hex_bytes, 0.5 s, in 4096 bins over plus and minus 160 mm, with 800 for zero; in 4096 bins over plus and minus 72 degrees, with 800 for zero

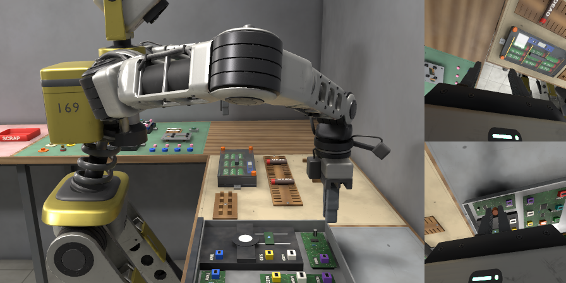R 218 356 714, 0 100 -1, -6 -1 -100, 13. L 33 277 1371, 0 100 0, 8 0 -100, 60. Base. Camera 449, -1 27 96, 100 3 0

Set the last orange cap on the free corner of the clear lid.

4F73147F7800800800FFF80080080080080080073B800800800
